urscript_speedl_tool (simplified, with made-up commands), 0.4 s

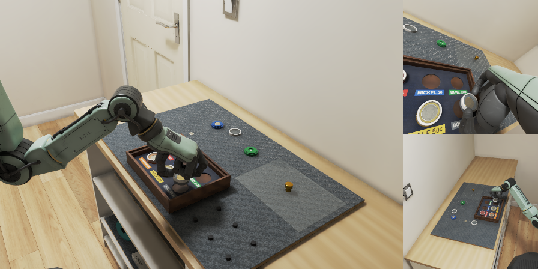R -48 603 757, 1 100 0, 100 -1 -5, 23, tips 23 27 129, 23 84 131, 8 54 76, -14 52 68. Base. Camera 674, 1 52 85, 100 -1 0

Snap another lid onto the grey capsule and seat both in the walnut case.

speedl(in_tool([0.004, -0.008, 0.021, 0.01, -0.01, -0.02]), a=5)
rq_move(238)
set_thumb([0.000, -0.002, 0.002])
set_index([0.000, 0.000, 0.000])
set_middle([0.000, 0.000, 0.000])
set_ring([0.000, -0.003, 0.002])
set_base([0.000, 0.000, 0.000])
